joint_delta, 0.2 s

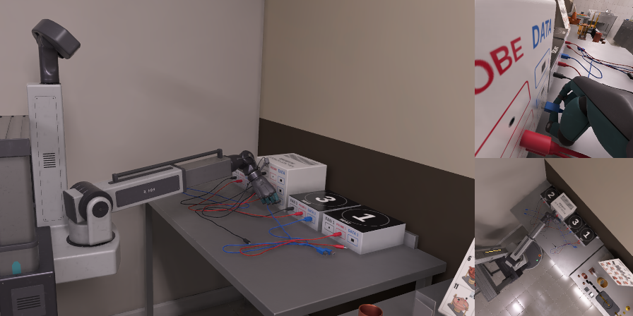R joints -16 95 208 -39 -81 119, 817 88 29, 48 7 -88, -1 -100 -9, 0, tips 15 35 104, 19 60 104, 7 33 70, -8 29 64, -17 31 56. Torso joints 452. Base. Camera -96 -1541 683, 40 89 -24, 92 -40 3

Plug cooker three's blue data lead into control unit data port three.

R501498508499501500500t505522485i505479484m500500500r500500499l501500501 B500500500
